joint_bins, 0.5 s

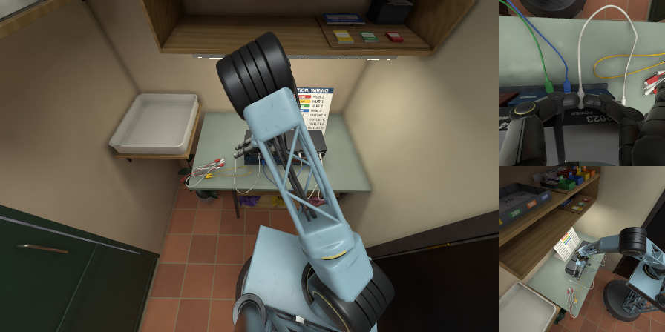R joints -54 47 -32 106 -137 -45 73, 591 339 102, -12 6 -99, -22 97 9, 3, tips 0 -15 157, 30 126 156, 0 11 159, -30 126 155. Torso joints 599. Base. Camera 7 223 898, 53 16 -83, 28 -96 0

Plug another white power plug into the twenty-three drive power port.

128 127 128 130 128 129 127 0 128 118 136 128 128 128 128 144 141 128 128 128 128 128 128 128
